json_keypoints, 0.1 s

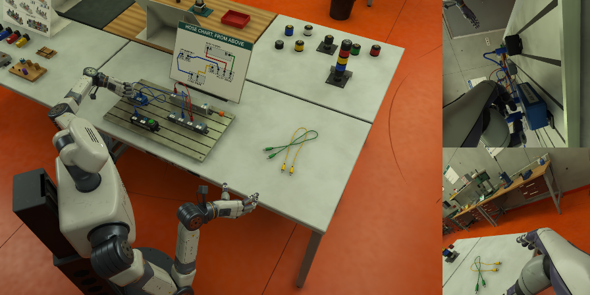R 520 -82 235, 58 72 -38, 76 -65 -6, 96, tips 15 -12 123, 21 106 124, 4 106 125, -13 107 122, -28 104 102. L 254 752 68, 84 23 -50, -29 95 -6, 7, tips 17 -31 107, 18 -63 108, 6 -43 73, -10 -40 62, -22 -40 57. Base. Camera 272 -761 1400, 17 60 -78, 95 -31 -4
{"right": {"points": [449.7, -167.7, 280.9, 475.8, -44.2, 238.2, 563.8, -119.5, 231.7], "thumb": [14.9, -12.0, 123.1], "index": [21.1, 105.7, 124.2], "middle": [3.9, 106.3, 125.3], "ring": [-12.6, 106.7, 121.6], "little": [-28.2, 104.4, 102.2]}, "left": {"points": [153.2, 724.4, 127.6, 249.7, 764.5, 67.1, 257.6, 738.8, 68.7], "thumb": [16.9, -31.2, 106.7], "index": [17.7, -62.9, 108.3], "middle": [6.3, -43.4, 73.2], "ring": [-9.7, -40.5, 62.4], "little": [-21.9, -39.7, 57.3]}, "base": [0.0, 0.0, 0.000]}

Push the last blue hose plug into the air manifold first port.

{"right": {"points": [449.7, -167.7, 280.8, 475.9, -44.2, 238.0, 563.8, -119.5, 231.6]}, "left": {"points": [153.7, 724.4, 132.7, 250.2, 764.5, 72.2, 258.1, 738.8, 73.8], "thumb": [16.9, -30.8, 106.6], "index": [17.8, -63.0, 108.2], "middle": [6.3, -43.4, 74.9], "ring": [-9.7, -40.5, 64.4], "little": [-21.6, -39.7, 58.4]}}
